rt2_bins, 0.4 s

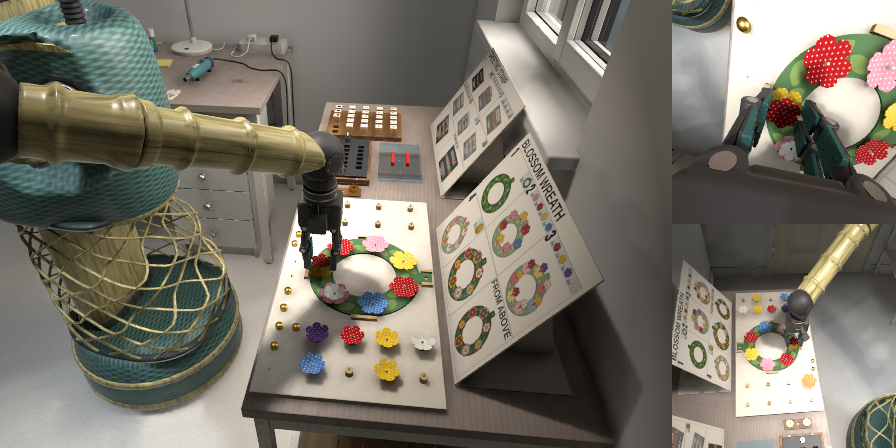R 672 -251 59, 0 0 -100, 99 12 0, 40. Camera 856 -939 694, -17 77 -61, 98 22 0

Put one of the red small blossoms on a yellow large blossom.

0 127 128 122 128 128 128 171
